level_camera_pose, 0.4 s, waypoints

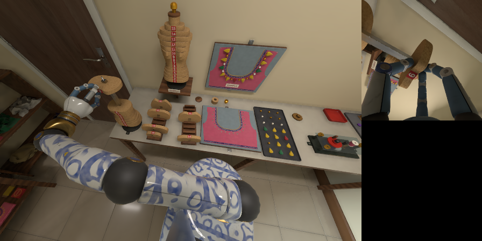R -379 370 401, 15 2 99, -4 -100 3, 18, tips 0 -28 146, 4 8 146, -12 8 143. Base. Camera 743, 0 84 53, 100 0 0
R405592350515502599496400503018t500500500i500500500m500500500 B500500500

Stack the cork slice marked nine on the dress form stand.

R405623350515501599499400501042t500495500i519505501m489505503
